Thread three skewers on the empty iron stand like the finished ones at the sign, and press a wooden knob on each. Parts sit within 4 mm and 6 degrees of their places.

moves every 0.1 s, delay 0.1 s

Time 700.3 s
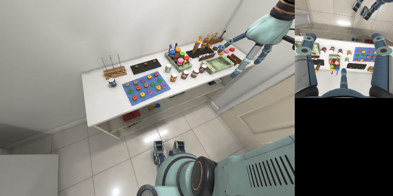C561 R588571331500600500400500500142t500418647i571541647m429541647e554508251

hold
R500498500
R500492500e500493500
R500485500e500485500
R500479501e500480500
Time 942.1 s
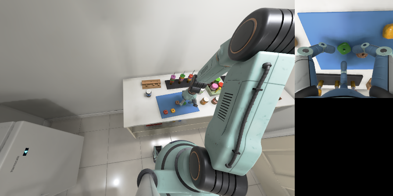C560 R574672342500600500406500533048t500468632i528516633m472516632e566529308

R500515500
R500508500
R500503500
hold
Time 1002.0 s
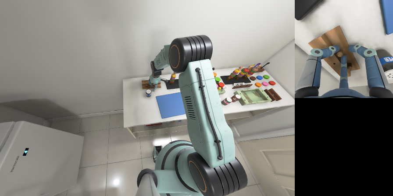C560 R515675384498600510423505437027t500478647i519511647m482511647e533549321

hold
Rt500505500i495497500m505497500
hold
Rt500505500i495497500m505497500
Rt500501499i497498498m502499498
Rt500504498i494497497m505497497
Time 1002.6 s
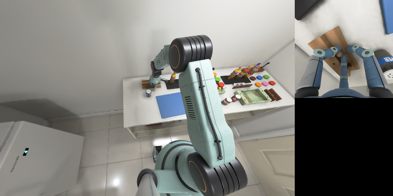C560 R515675384498600510423505437019t500483647i515509647m486509647e533548321

Rt500503498i497498497m503497497
Rt500503499i498499499m504497499
hold
hold
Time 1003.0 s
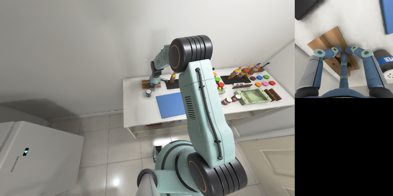C560 R515675384498600510423505437011t500485645i511507644m489507645e533548321

hold
Rt500501500i499499500
hold
hold
Rt500501500
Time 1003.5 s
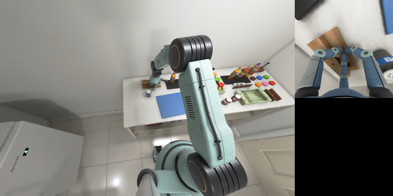C560 R515675384498600510423505437009t500486645i511506645m490506645e533548321

Ri499500500m501499500
Rt500501500
Rt500498501i503502502m497501501
Rt500501500i499499500m501499500
Rt500498501i503501501m497501501
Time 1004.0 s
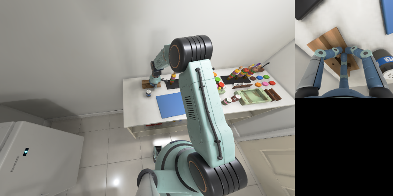C560 R515675384498600510423505437008t500487646i510506645m491505645e533548321

Rt500502499i498499499m502499499
Ri498499499
hold
hold
hold
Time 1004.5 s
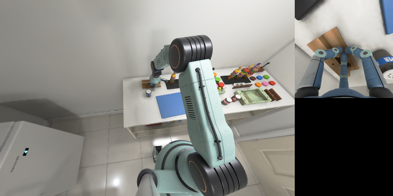C560 R515675384498600510423505437006t500488645i510506645m491505645e533548321

hold
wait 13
R500495499t500499500i501500500m499500500
R500490498t500495501i505503501m495503501
R500486498t500490502i509505502m490506502
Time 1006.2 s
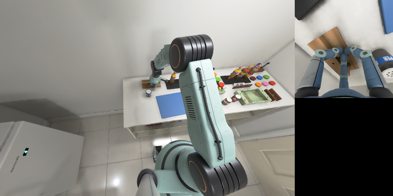C560 R515674384498600510423505437006t500487645i510505645m491505645e533548321

R500484499t500490501i510506502m489506502
R500484500
R500486501t500497500
R500491501
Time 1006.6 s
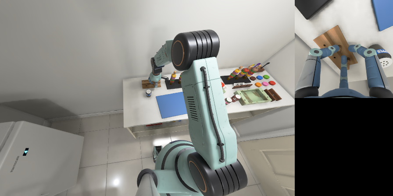C560 R515667384498599510423505437029t500477646i519511647m481511647e534543318

hold
hold
hold
Rm484510500
Rm474515504
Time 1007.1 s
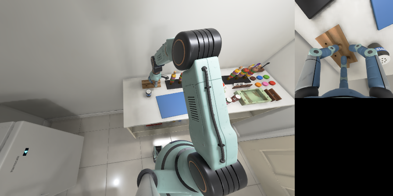C560 R515665384498600510423505437031t500476647i520512647m479512647e534542318

Rm474516503
Rm475514500
Rm479512498
Rm483510498
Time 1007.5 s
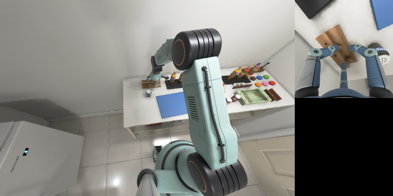C560 R515665384498600510423505437055t500476647i520512647m449529650e534542318

Rm488507498
Rm490506498
Rm492504498
Rm495503499
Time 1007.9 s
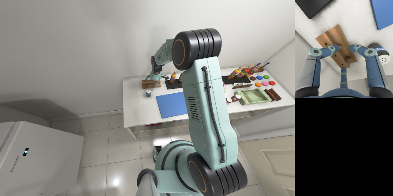C560 R515665384498600510423505437067t500476647i520512647m432539647e534542318

hold
hold
R500500501500502500500
R500500502500505500500
R500500502499508500500
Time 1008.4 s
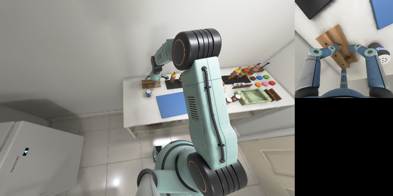C560 R515665384499600510421505438070t500476647i520512647m429541647e534542318

R500501502499511501500
R499501503499514501500
R499500504499516500500
R500500504498517500500
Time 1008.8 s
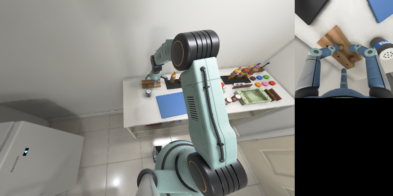C560 R515666386499600508412503453070t500476647i520512647m429541647e534544318

R500501504498517501500
R500501504499518501500
R499500504499518501500
R499500503498517501500
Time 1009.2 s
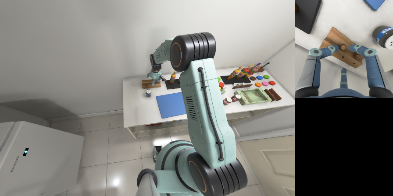C560 R515666387501600506402502478070t500476647i520512647m429541647e533546320

R499501504498517501500
R500500505499518500500
R500500504499518500500
R499500503498518501500
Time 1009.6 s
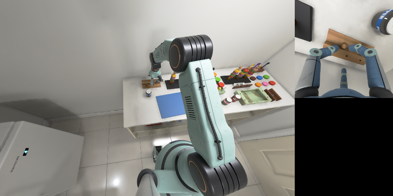C560 R515666389501600504400501505070t500476647i520512647m429541647e533548321

R499501504498517501500
R500501504499516500500
R500500504499514500500
R500500503499511501500
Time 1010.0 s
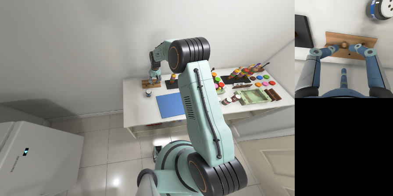C560 R515666390501600501404501529070t500476647i520512647m429541647e533551322

R500501502499509501500
R500500501500506500500
R500500500500503500500
hold
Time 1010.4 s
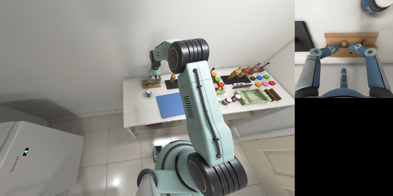C560 R515666391500600500408500540070t500476647i520512647m429541647e533552323

R500500500
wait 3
R499505501
R499511501
R499517501
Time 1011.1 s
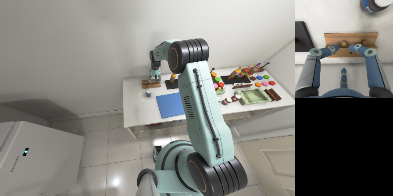C560 R515667391500600500409500541070t500476647i520512647m429541647e533552323

R500519501
R500515500
R500508500
R500504500
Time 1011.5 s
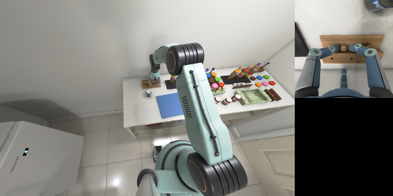C560 R514674391500600500409500541070t500476647i520512647m429541647e532557325

hold
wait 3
Rt500503501i498499501
hold
hold
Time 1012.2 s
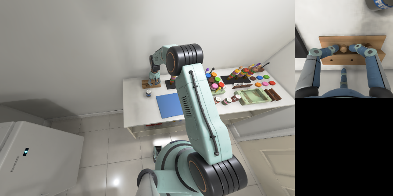C560 R514675391500600500409500541070t500477647i520512647m429541647e532558326

Rt500503501i498499501
Rt500503500i498499500
Rt500504500
Rt500505499i497499500
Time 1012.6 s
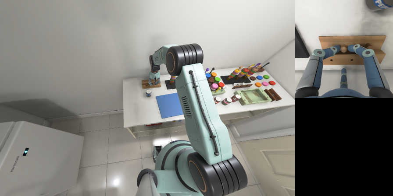C560 R514675391500600500409500541065t500481648i518510648m429541647e532558326

Rt500505499i498499500
Rt500506498
Rt500507497i498498500
Rt500507497
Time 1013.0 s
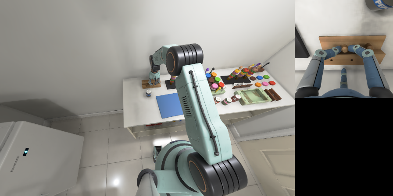C560 R514675391500600500409500541062t500486647i517511649m429541647e532558326

Rt500506497
Rt500504498
R500500500t500502499
R500498499
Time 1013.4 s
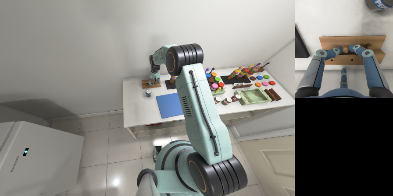C560 R514675391500600500409500541061t500489646i518512650m429541647e532558326

R500496499
R500493499t500497502
R500491498t500496502
R500489498t500495502
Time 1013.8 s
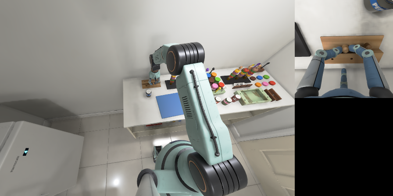C560 R514672391500600500409500541062t500486647i518512650m429541647e533556325

R500488499
R500492500t500500499
Rt500504498
hold
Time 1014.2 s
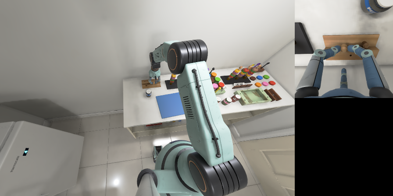C560 R514669391500600500409500541063t500483648i516510649m429541647e533553324

hold
Rt500503500i496497499
hold
hold
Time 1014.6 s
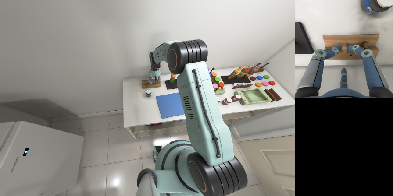C560 R514669391500600500409500541062t500485647i516511649m429541647e533553324

hold
Rt500503499i497496498
hold
hold
